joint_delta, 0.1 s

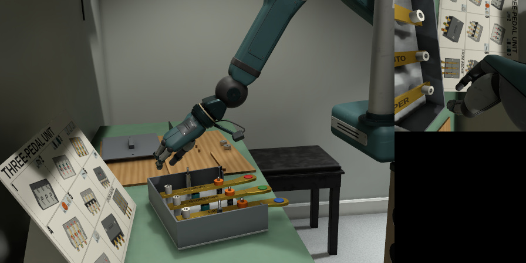R joints -87 40 108 -20 -51, 114 624 902, 49 36 -80, -57 82 2, 13, tips 15 27 124, 15 66 125, 6 44 74. Torso joints 640. Base. Camera -911 671 1261, 96 -12 -27, -13 -99 -4

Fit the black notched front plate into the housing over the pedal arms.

R504501499501500501t500500500i500500500m500500500 B510500498
